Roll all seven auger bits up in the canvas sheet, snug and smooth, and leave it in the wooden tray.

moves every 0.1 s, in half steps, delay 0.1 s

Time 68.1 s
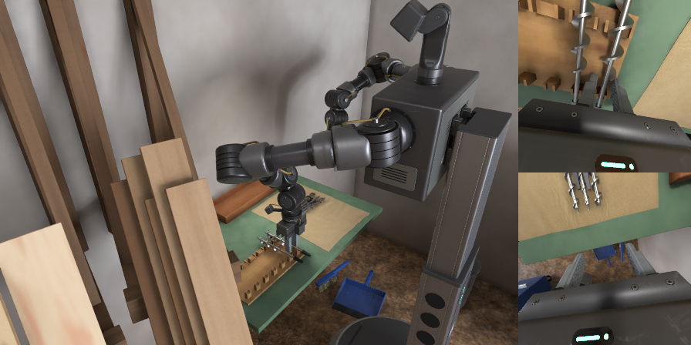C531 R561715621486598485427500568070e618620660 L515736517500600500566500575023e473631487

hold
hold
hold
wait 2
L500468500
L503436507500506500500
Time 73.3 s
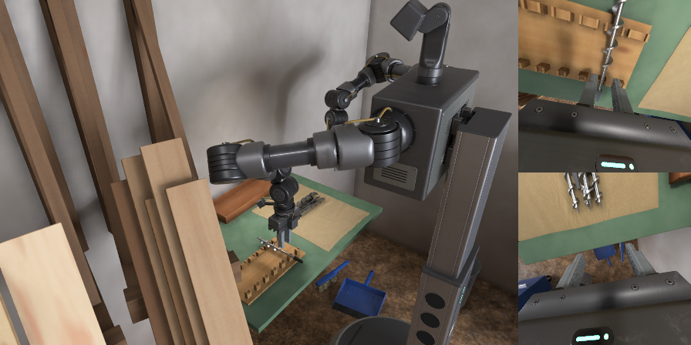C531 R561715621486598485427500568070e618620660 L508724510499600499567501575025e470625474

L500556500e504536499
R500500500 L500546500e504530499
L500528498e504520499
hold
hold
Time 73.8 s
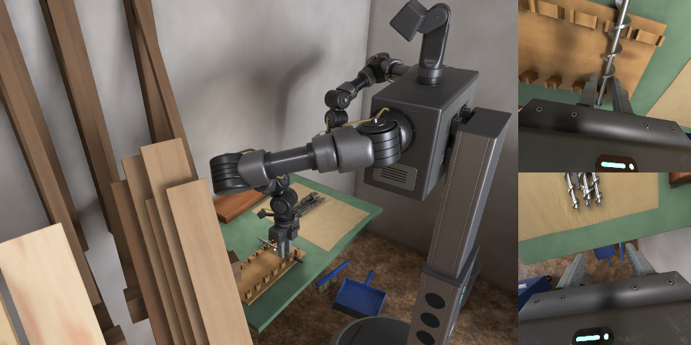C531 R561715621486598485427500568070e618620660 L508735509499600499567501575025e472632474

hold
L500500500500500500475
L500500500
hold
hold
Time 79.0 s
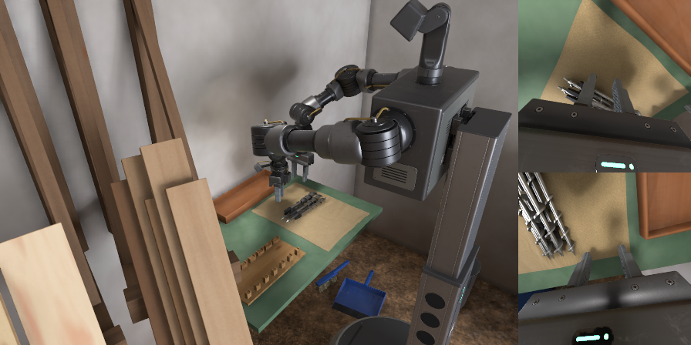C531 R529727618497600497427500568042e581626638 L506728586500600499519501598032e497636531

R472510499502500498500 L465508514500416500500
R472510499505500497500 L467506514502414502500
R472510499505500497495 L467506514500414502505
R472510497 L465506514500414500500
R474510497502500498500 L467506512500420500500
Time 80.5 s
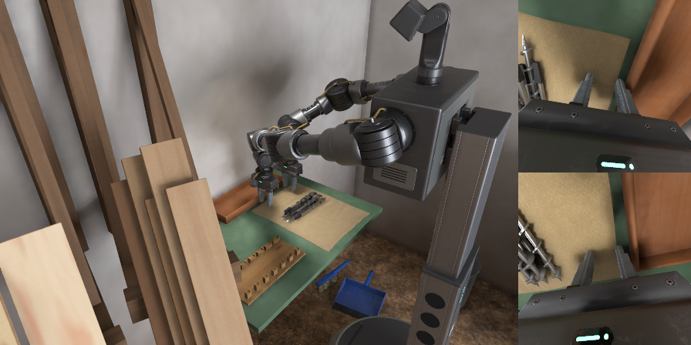C531 R520738618500600500427500568037e571635623 L493738591501600499427501568037e510644539

R500514498 L500516500
R500510498500500500491 L502512498500500500491
R503508496 L505510497
R505508493500500498490 L507510493498500500490
R507508493500500498490 L508510491498500500490
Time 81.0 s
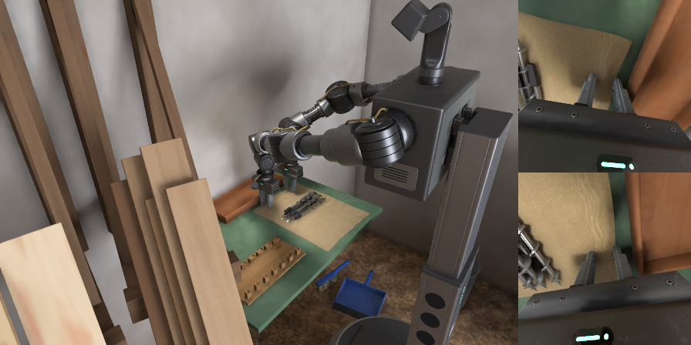C531 R520740617500600500427500568027e571636622 L494740590499600500427500568027e510645538

R510508492498500500490 L508508489500500498490
R510508492498500500490 L509508487500500498491
R512508492498500498491 L511508488498500498491
R510508492500500498495 L510508490498500500495
R510508492 L508508489
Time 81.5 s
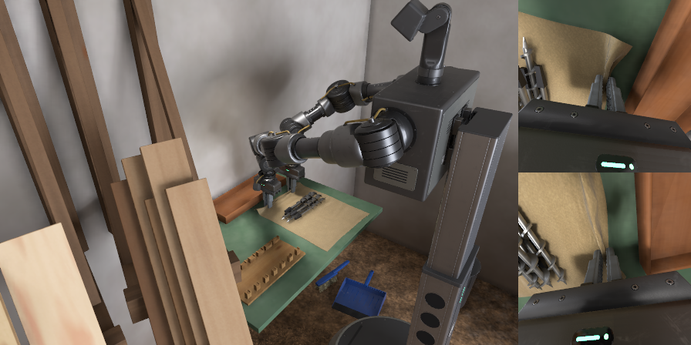C531 R522740615500600501427499569007e572636624 L496740588500600501427499568007e505646534

R509508494
L503508494498500498500
hold
hold
R512482490 L512484488
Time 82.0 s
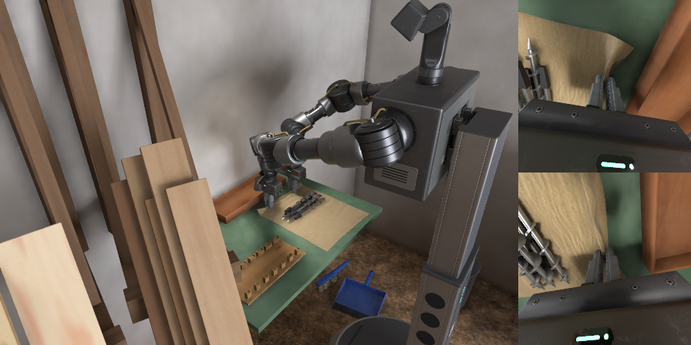C531 R523740614500600501427499569007e572636625 L496740588500600500427500568007e504647533

R522458482e511464529 L522456480e457476471
R525438476 L525434474e447456469
R532436470 L530432469e452448472
R542442461 L541442459e457452471
R549458457 L550456453e463456472
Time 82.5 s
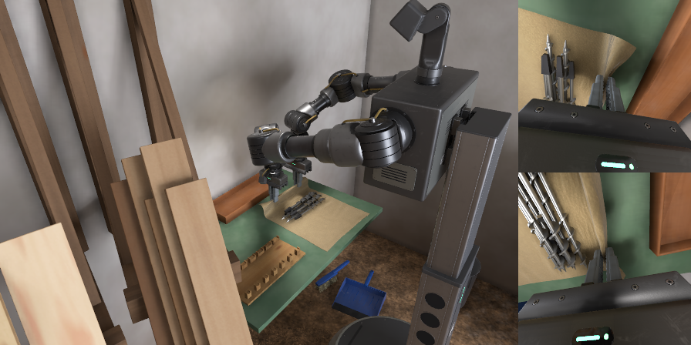C531 R530726607500600501427499569007e576627633 L504726581500600500427500568007e493637525

R552478451 L555474447e471462480
R553494449 L555492446e480470486
R550512451 L553512449e489478494
R544524460 L547524456e496496497
R532530472 L535532468e502514498
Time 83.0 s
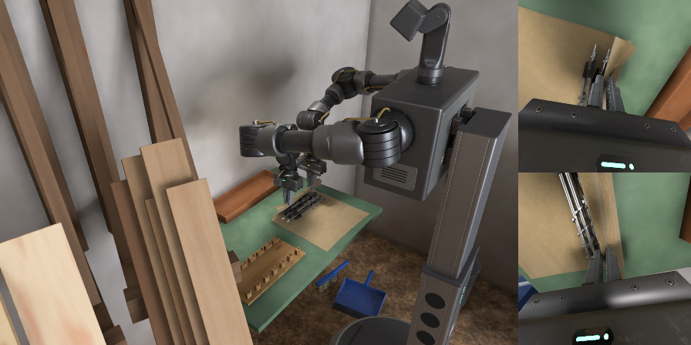C531 R543726595500600501427500568007e579628635 L518725568500600500427500568007e488631522

R522530480498500500511 L523534476498500500511
R515520487 L515522487
R512510488 L512510488
R515502485 L514502489
R520504479 L518502483
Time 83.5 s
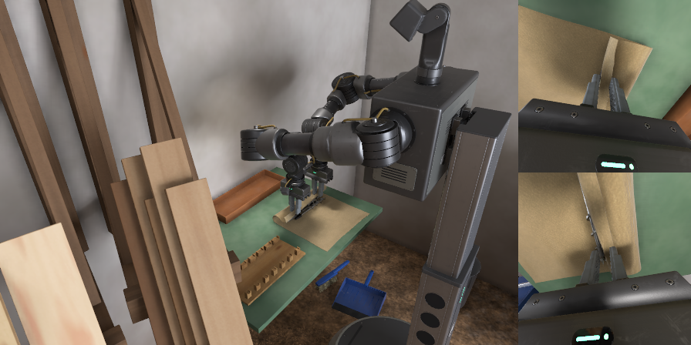C531 R548730591500600500427500569018e579632634 L522730564500600499427500568018e489635521

R520510479 L518510481
R520518483 L518518481
R518522483 L517524485
R515524487 L515524487
R515524487 L515524487
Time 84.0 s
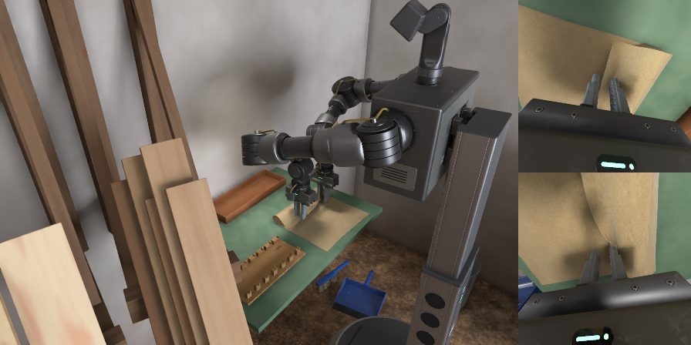C531 R553735587500600500427500568018e579637633 L527735559500600499427500568018e490639520

R515524487 L515522485
R507520493 L507516493
R498516502 L497508504
R495510507 L495504507
hold
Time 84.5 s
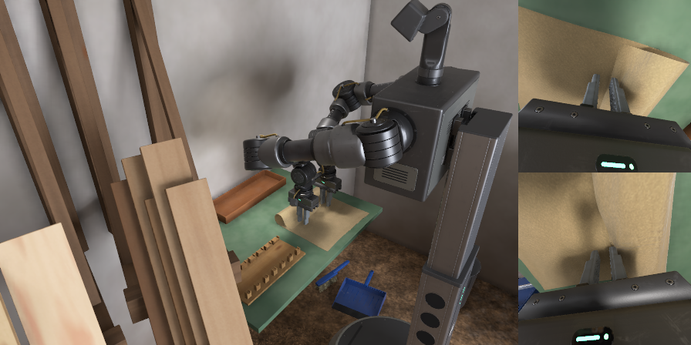C531 R554738585500600500427500568018e580640632 L528738558500600499427500568018e490642520

hold
hold
hold
hold
hold
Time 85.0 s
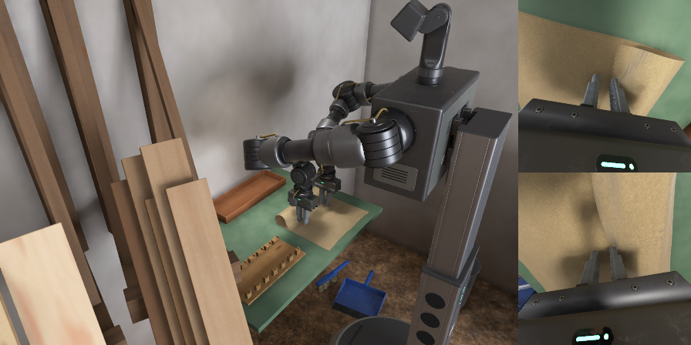C531 R554738585500600500427500568018e580640632 L528738558500600499427500568018e490642520

hold
hold
hold
hold
R507476495 L507474493
R517450487 L515448485e487464502
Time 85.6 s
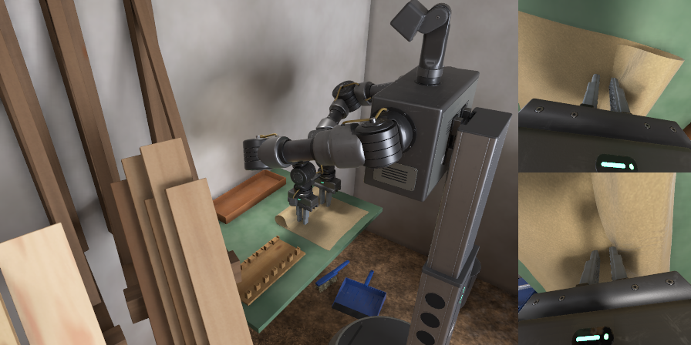C531 R555736585500600500427500568018e580639632 L529737558500600499427501568018e490641520

R527436475e485456501 L526434472e488442512
R541440465500500500508e477452493 L538440461500500500508e493444515
R562468451e475480481 L552468441e502474513
R577498440500500498514e474512466 L565500427500500500511e514494521
R584520435e465520450 L569520420e524516525
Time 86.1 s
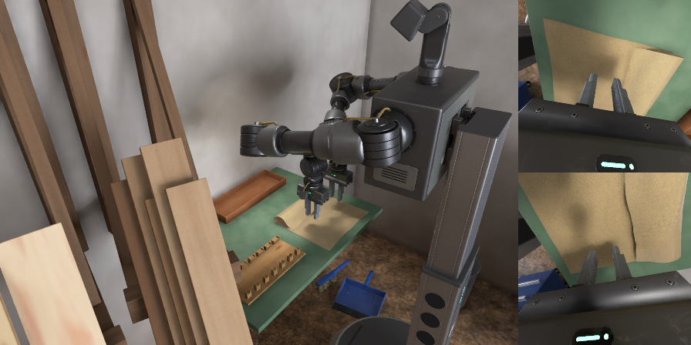C531 R567726574500600500427500569033e575633629 L540726545500600500427500568033e490632523

R579522440500500500504e464524442 L566522423498500500504e528532524
R566518452e473530450 L553520437e525538517
R550514461 L542514451e524532515
R527508479 L523508474e513518509
R509504494
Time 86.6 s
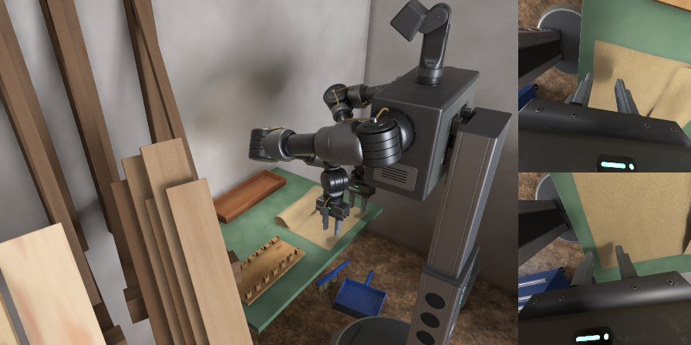C531 R583730563500600500427500569037e568639618 L552730531500600500427500568037e496639528

hold
hold
R495514503 L498514502
R493530507 L498530502
R492538509 L495536503
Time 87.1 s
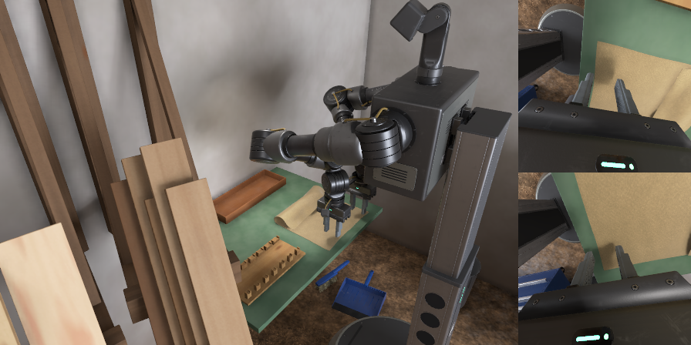C531 R582733564500600500427500569037e570641619 L552734531500600499427500568037e496642527

R493534507 L495534505
R495526505 L497528504
R498520502 L500522500
R500514500 L500514498
R500510500500500500490 L500510500502500500490
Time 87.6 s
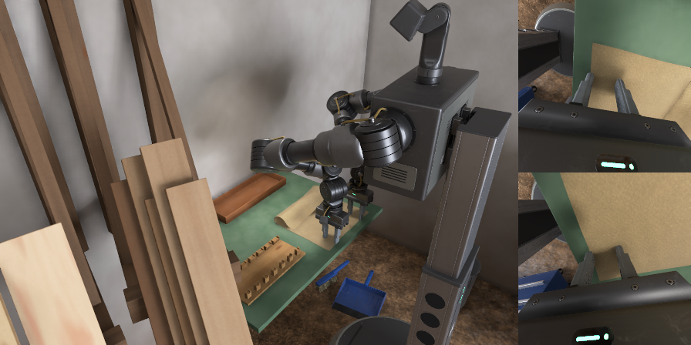C531 R581740565500600500427500568037e573646621 L551740532500600499427500568037e496647524

R498508502 L498510502
R493508505500500500490 L493510505500500500490
R490508508500500500490 L488510508500500500490
R489508512500500500490 L486510511500500500490
R489508512502500500490 L486510511500500500491
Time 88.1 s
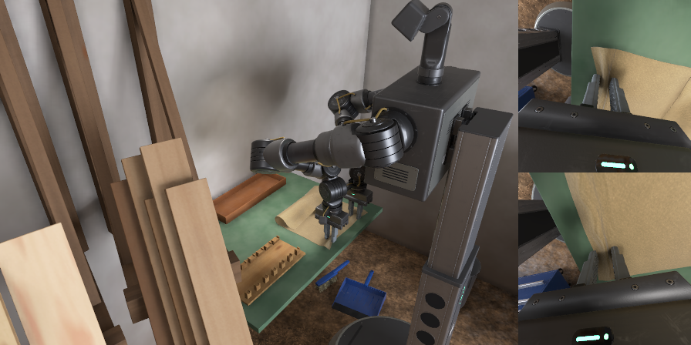C531 R580740565500600499427501568018e574646622 L551740533501600500427501568014e495646523

R489508512502500500491 L488510510500500502493
R489508512500500500493 L488510510500498502495
R489508512500500500495 L488510510
L488510508
hold
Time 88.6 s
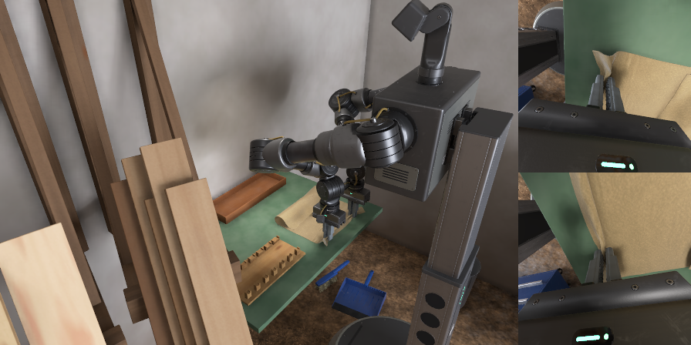C531 R578740567501600499427501568007e575645623 L549740534501600499427501568007e494645522

R495508505
hold
hold
R485478515 L483478513
R475448526 L473448523e484446511
R470426531 L468422528e479420514
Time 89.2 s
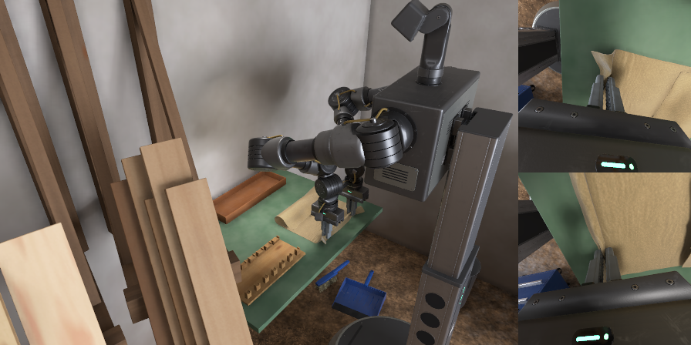C531 R575735570500600500427500568007e574640625 L546735537500600499427501568006e492640523

R470420531 L468416530e478416508
R463420536 L460416537e474416497
R453426544 L450424547e477420492
R440438558 L438436559e475428483
R430450568 L427448569e483440484
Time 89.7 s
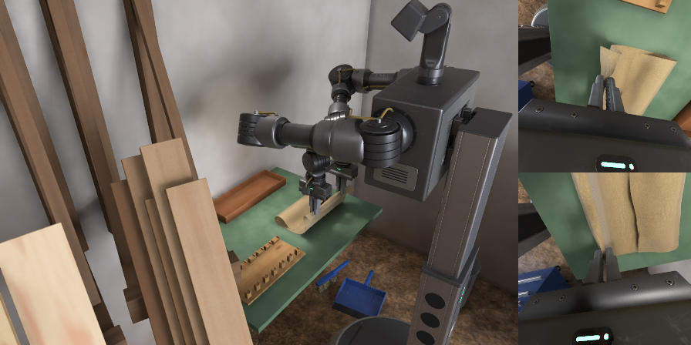C531 R564715580500600500427500568007e575619634 L534715548500600500427500568006e486619522

R425466573 L420464574e487456485
R422480575e513478515 L418478578e493472493
R423502573e509494508 L420502576e501494504
R425524571e502502500 L420524574e510510514
R433544564 L430546566
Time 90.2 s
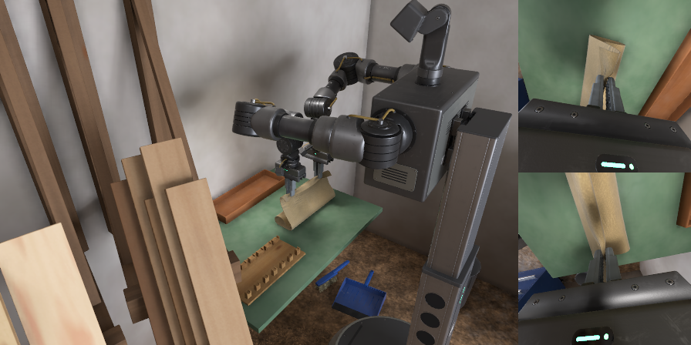C531 R544713599501600500427501568007e579614638 L513712568501600499427501568006e486614522

R442552556 L440558558
R457560541 L455566544
R472568527e485544481 L470572527e526546521
R485566515 L483570515e527546519
R493560507 L491566506e522546510
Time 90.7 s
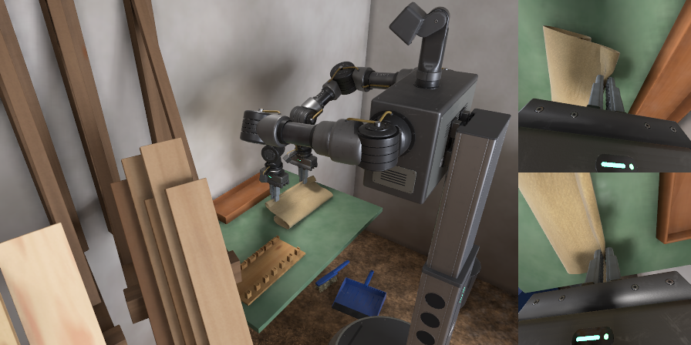C531 R533728610501600500427501568007e576623634 L502728578501600499427501568006e492625528

R500556498 L500562500e517544505
R503546496502500502509 L503550496502500500509
R500526502 L500528502
R495510505500502500500 L495510505
R488502510 L489500512
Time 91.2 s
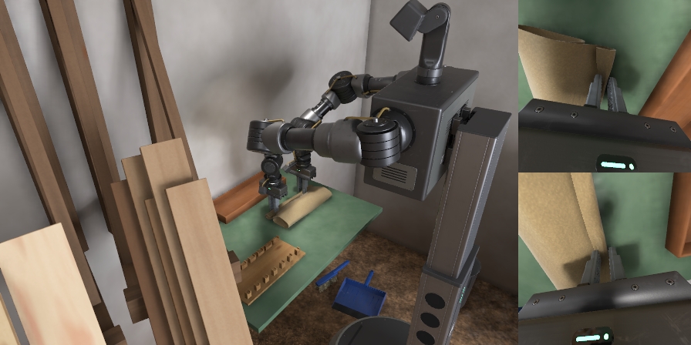C531 R532737610500600500427500568016e576630631 L501738579501600500427501568015e495632530

R483502513500500500500 L485500515
R480502517 L480500517
R482500517 L482500517
R488500512
L497498504
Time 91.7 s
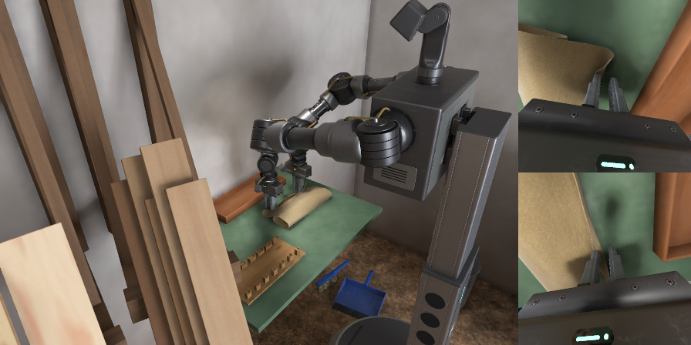C531 R528738614500600500427500568016e574630629 L497738583501600500427501568015e497633532

hold
hold
hold
R502472500500496502500 L500474498500504500500
R506446499497488504508 L501448494502512498508
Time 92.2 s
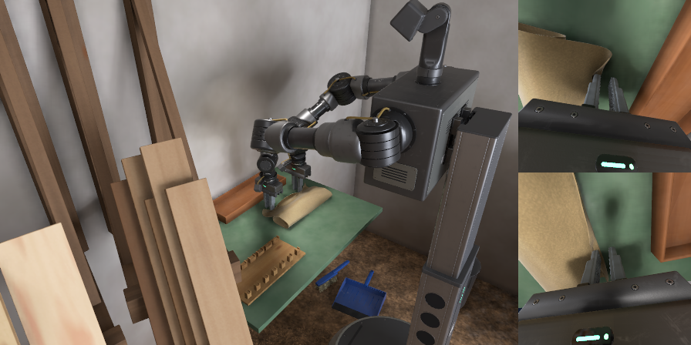C531 R528736614500600500426500568016e575629630 L497736583501600500427501569015e497632532

R516436499492468511500 L501436484509534494500
R529446497487446516516 L506446471516556489515
R535460499486432522500 L505460464523568488500e439452427
R537474497487428526507 L505474462525570488507
R537484499488428530500e571478554 L505482462526572491500
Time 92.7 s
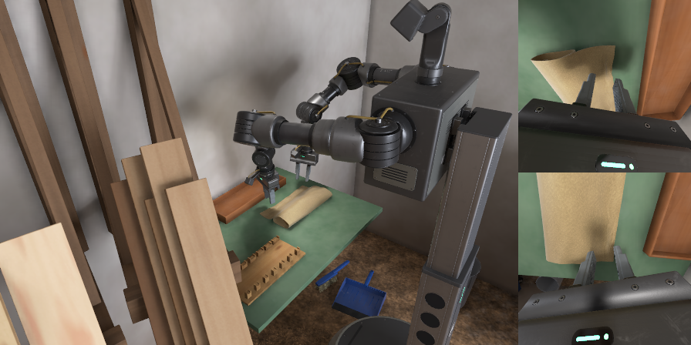C531 R535723614487598487404491527039e588618645 L498723576511599513467492594038e483619517

R535486499490430533507e572490549 L507486463530572494508
R535492497494432533500e583518547 L505492462531570496500
R537500497497434536508 L505500462533568498507
R537510499500434541500 L505510462536566501500e472528421
R537520499502434543506e584538529 L505522462538566503507
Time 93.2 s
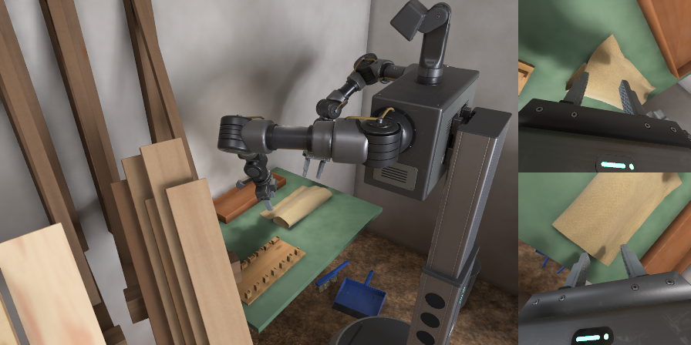C531 R544722613470590469414461468054e609621657 L499722566526592529527464589053e474618498

R533532498502438543500e578552519 L505534464540562506500e485548428
R529536499505448540500 L504534470536554505500e493552442
R520526500503468525500 L502526480524532505500
L501508494510512502500
L500502498
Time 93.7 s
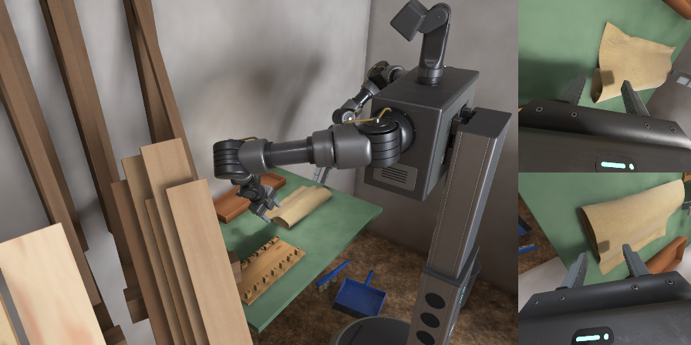C531 R550728613461582458444443440060e621629660 L500729560536585539558447562060e472628485

R500502500500500500500
L500500500
hold
L502500500
R495512493 L511512506503500496500
R490522488 L522524512505500495500
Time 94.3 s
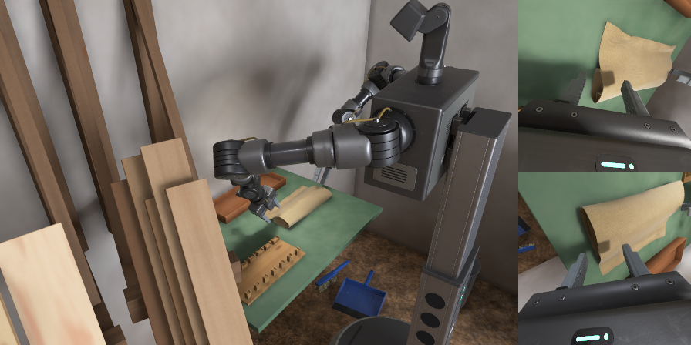C531 R550729613461582458444443440060e621630659 L501729560536585539558447562060e472629486

R485526483 L525526517505500495500
R481520482 L525518519505500497500
R479510480 L524510521
R481502480 L522504521
R480498478 L522498523
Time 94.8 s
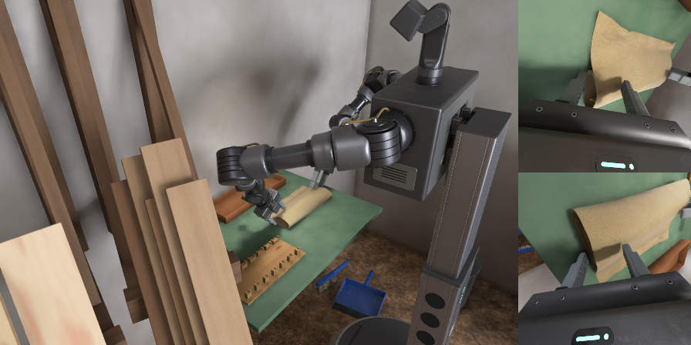C531 R546734608461582458444443440060e615634657 L507734565539582542556443560060e474634489

R481500480500500500485 L521498520500500500485
R492498490 L509498508
R504496501500500500470 L498496498500500500470
R509494508 L491494492
R509494508500500500490 L492494490500500500490
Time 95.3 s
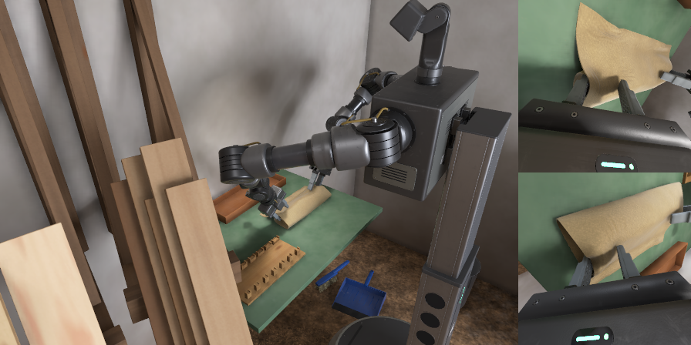C531 R544733606461582458444443440030e614635656 L509733567539582542556443560035e475634491

R509494508500500500490 L492494490500500500490
R508494510500500500490 L492494490500500500490
R508494510500500500490 L491494492500500500490
R509494508500500500493 L493496493500500500490
R505496505500500500495 L497498495500500500490
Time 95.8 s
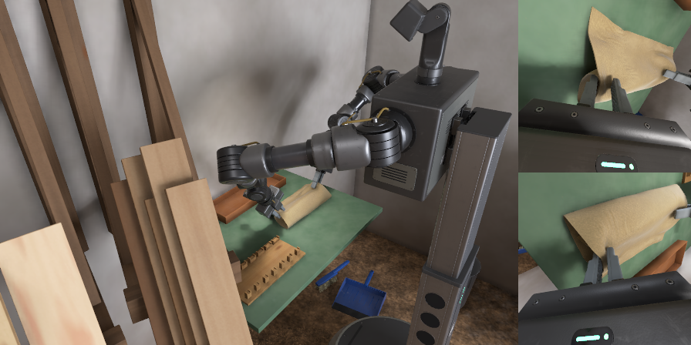C531 R546732608461582458444443440005e616633657 L507732565539582542556443560022e474633488

L498498498500500500490
L500498500500500500494
R500500500 L500500500500500500494
hold
hold
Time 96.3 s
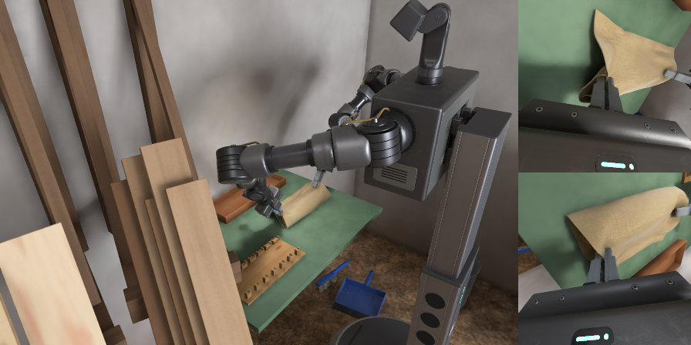C531 R546731608461582458444443440003e617633658 L507732565539582542556443560003e474633488

hold
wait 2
R509492494 L508492491498500502500
R517482485 L516482483495500503500
R525476478502500500500 L523476478495500507500e493472495
R527478477504500503500 L527478475496500509500e494474499
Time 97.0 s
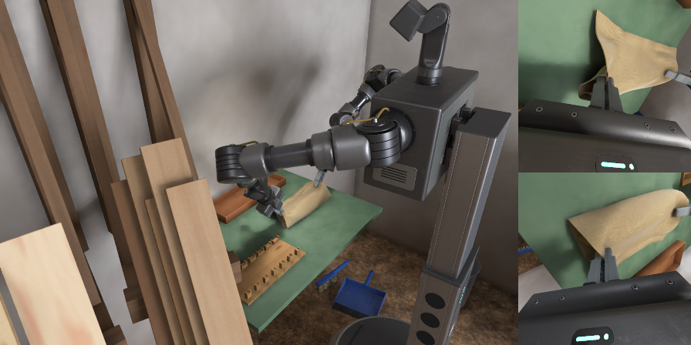C531 R548729606461582458444443440003e619631659 L509729563538583540557445561003e473630487

R530484473505500505500 L530482473498500512500
R530488473507500507500e517496505 L528488473499500514500
R530492473509500508500e520504504 L528494473501500515500
R530496471508500510500e522512502 L530498471503500515500
R532502472510500512500e526520501 L530502469505500517500
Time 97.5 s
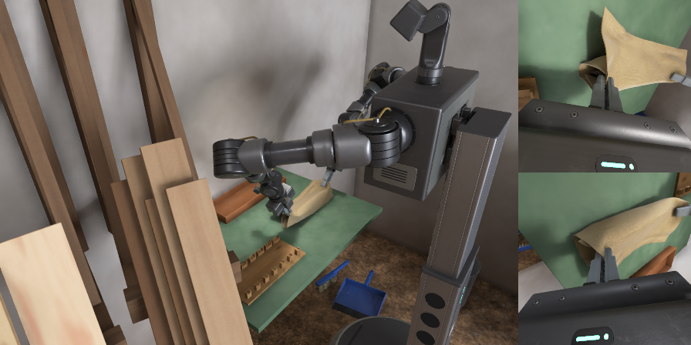C531 R556726600456582463447443437003e624632660 L516726556527588540563452562003e472627485

R532506472512498512500e535534499 L530506471507500518500e502528478
R530510471514498513500e546552493 L530510471509500516500e504546466
R527514475513500515500e545552490 L527514475511500514500e507548465
R525516476512500512500e536544491 L525516476510500514500
R522514482508500510509e527536489 L520514479508500512509
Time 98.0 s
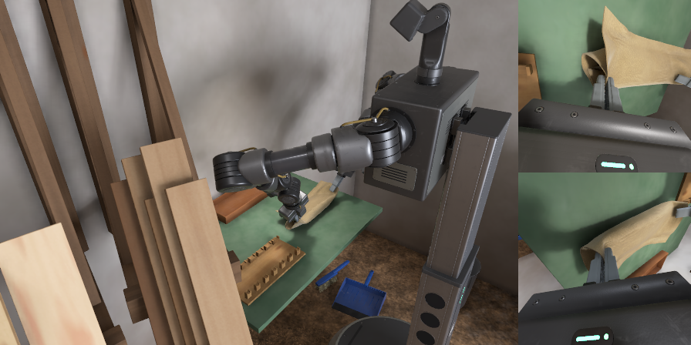C531 R563729593446580472454445431003e634643658 L524729549514587547569457558003e473637478

R514510489505500507500 L511508486507500507500
L503504494
hold
R498500502500500500514 L500500500500500498514
R503498505 L497498495
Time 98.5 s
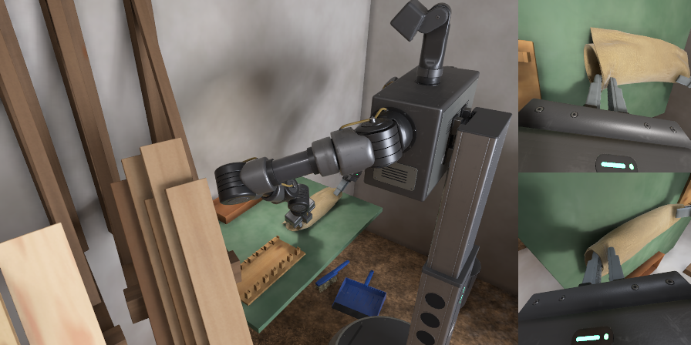C531 R566730591443578475456445429019e636646657 L526730546510586550571459557019e474640475

R509496508500500500510 L491496492500500500510
R510496510 L490496490
R506496509496500497516 L489496492498500498516
R495496513485500485500 L482496499490502478500
R486496522473500470508 L472496507481502460508
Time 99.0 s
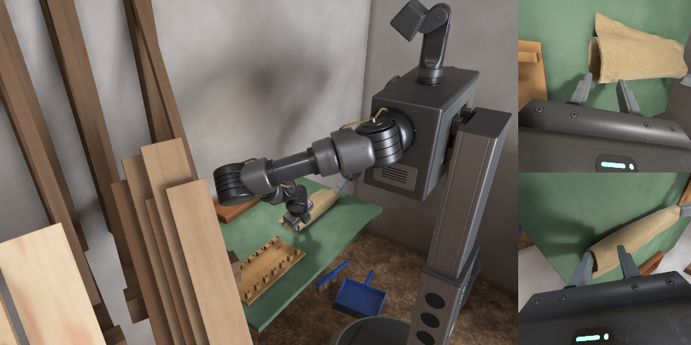C531 R567729593445579473455444430052e637642659 L524730545513586549570457557052e473637472

R478496528473500470500 L462496517483502462500
R474498530482500478500 L461498525489502473500
R475498526490500488500 L466498526493500484500
R479498522493500493500 L473496523496500491500
R487498514 L485496515
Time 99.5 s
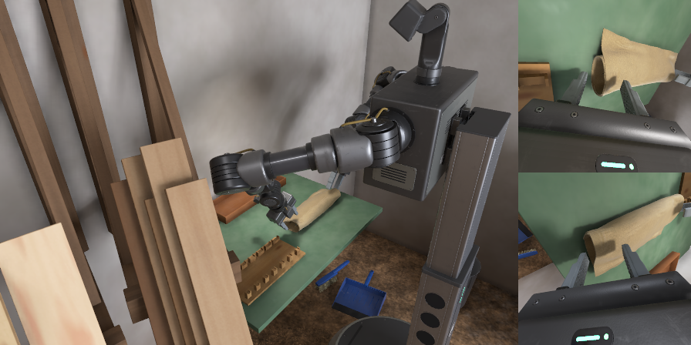C531 R561729599460582459445443440058e629635660 L515729550535585539558447562058e472632476

R495500505500500498503 L493500505498500500503
hold
R500500500500500500500
hold
L502500500
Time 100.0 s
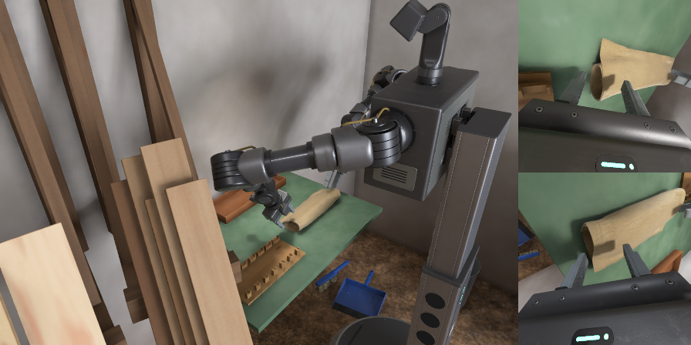C531 R560729601461582458444443440061e628634660 L513729551536585538558447562061e472631477

hold
hold
hold
R498512500 L502512509505500497500
R498524500 L506524520507500495500
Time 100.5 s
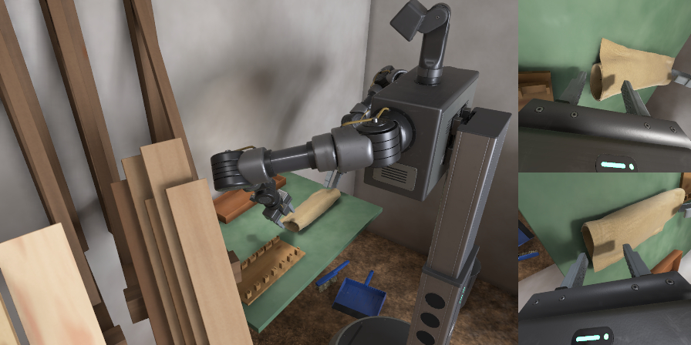C531 R560729601461582458444443440061e628635660 L514730552537584539558446562061e472632477

R493524495e485514493 L510524524505500495500
R488514489e479506494 L513514525503500496500
R485508485 L518506524502500498500
R481502480 L520502522
R481498480 L519500518e504502521
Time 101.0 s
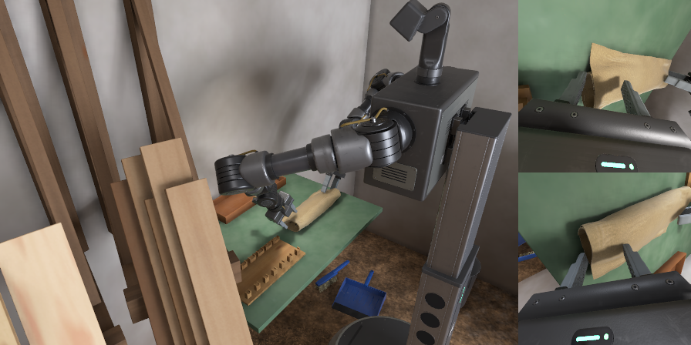C531 R557733598461582458444443440061e623638658 L517733558539582541556443560061e474637482

R483498480500500500484 L517498518500500500484e504500521
R493498493 L509496508e502498513
R502496502500500500469 L498494498500500500473
R509494508 L493494493
R509492508500500500490 L492494490500500500484
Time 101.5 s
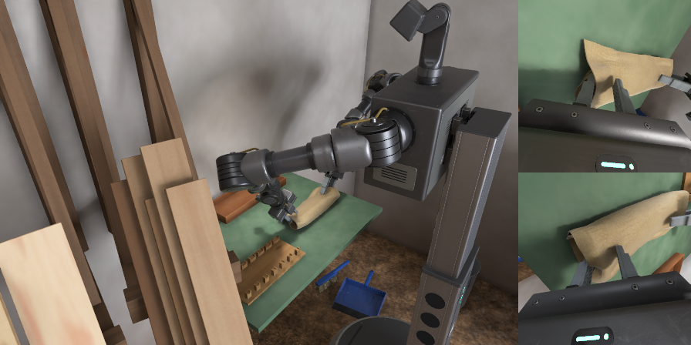C531 R555732596461582458444443440030e621638658 L519732559539582541556443560030e474636484

R511494508500500500490 L492494490
R508494510500500500490 L491492492500500500492
R508494510500500500490 L491492492500500500492
R507494507500500500491 L491494492
R505496505500500500495 L495496493500500500495
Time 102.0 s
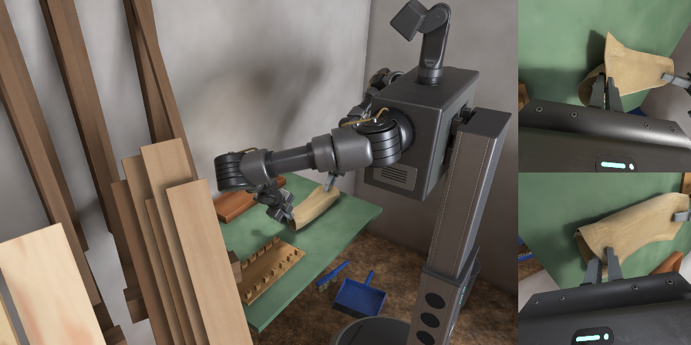C531 R557731598461582458444443440009e624636659 L517731557539582541556443560004e473635481

R502498502500500500495
hold
R502500500
hold
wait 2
R499484504 L496484501
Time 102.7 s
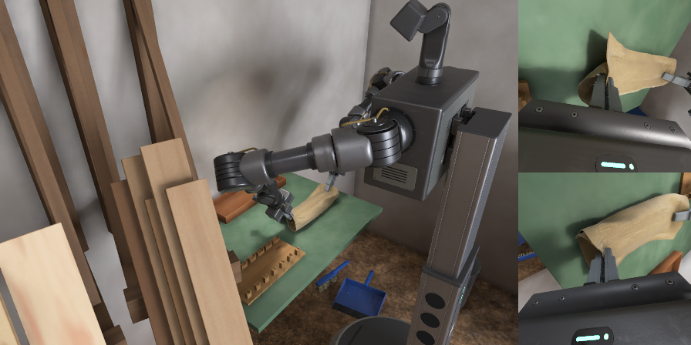C531 R557730598460582458444442441003e625636659 L517730557539582542556443560003e473635481

R495466507 L491466504
R492454511 L488454508
R492452511 L490452508
R492452509 L491452506
R492456509 L489456506
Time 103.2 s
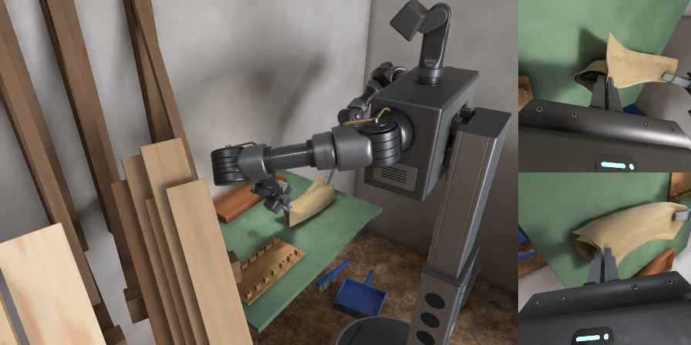C531 R555720600460582458444443441003e625629661 L515720559539582542556443560003e471628480

R497472506 L493472503
R499486504 L496486501
hold
hold
hold
